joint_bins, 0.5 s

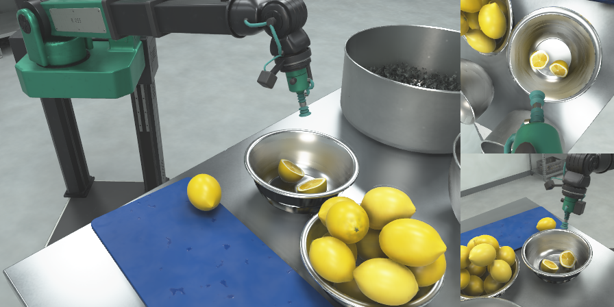R joints -54 101 125 192 0 -82 77, 553 682 182, 20 27 -94, -36 -88 -33, 40. Torso joints 610. Camera 1295 557 618, -81 -3 -58, -3 100 0

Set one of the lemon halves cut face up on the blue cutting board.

127 104 114 113 113 188 181 255 128
